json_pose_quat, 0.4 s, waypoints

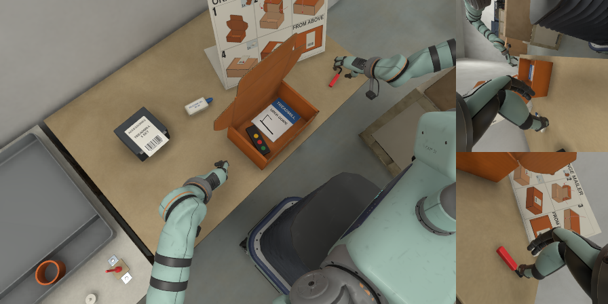R 416 -408 58, 21 -26 -94, 97 17 17, 32, tips 13 17 104, 18 62 106, 4 61 105. L 437 196 152, 51 -13 -85, 24 97 0, 49, tips 13 -8 104, 17 -70 105, 4 -70 105. Base. Camera 284 319 858, 21 -27 -94, -69 -73 5
{"right": {"position": [0.416, -0.408, 0.058], "rotation": [0.168, 0.642, 0.748, -0.029], "gripper": 0.032, "thumb": [0.013, 0.017, 0.104], "index": [0.018, 0.062, 0.106], "middle": [0.004, 0.061, 0.105]}, "left": {"position": [0.437, 0.196, 0.152], "rotation": [0.273, 0.116, 0.955, -0.033], "gripper": 0.049, "thumb": [0.013, -0.008, 0.104], "index": [0.017, -0.070, 0.105], "middle": [0.004, -0.070, 0.105]}, "base": [0.000, 0.000, 0.000]}

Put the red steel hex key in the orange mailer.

{"right": {"position": [0.421, -0.416, 0.016], "gripper": 0.022, "thumb": [0.013, 0.026, 0.103], "index": [0.018, 0.055, 0.105], "middle": [0.004, 0.059, 0.105]}, "left": {"thumb": [0.013, -0.009, 0.104], "middle": [0.004, -0.069, 0.105]}}
